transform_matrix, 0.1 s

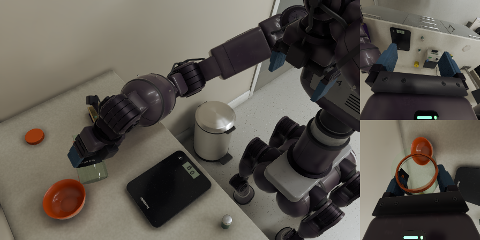R 850 -275 215, 53 -28 -80, -85 -10 -52, 71. L 459 -23 442, 0 0 -100, 0 100 0, 94. Camera 898 163 841, -38 -48 -79, -79 61 0
right matrix: -0.063 -0.848 0.525 0.850 -0.955 -0.102 -0.278 -0.275 0.290 -0.519 -0.804 0.215; gripper: 0.071
left matrix: -1.000 -0.001 0.000 0.459 -0.001 1.000 -0.001 -0.023 0.000 -0.001 -1.000 0.442; gripper: 0.094

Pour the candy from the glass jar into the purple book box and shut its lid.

right matrix: 0.034 -0.855 0.518 0.855 -0.905 -0.246 -0.346 -0.252 0.423 -0.457 -0.782 0.204; gripper: 0.055
left matrix: -1.000 -0.001 0.000 0.459 -0.001 1.000 -0.002 -0.023 0.000 -0.002 -1.000 0.442
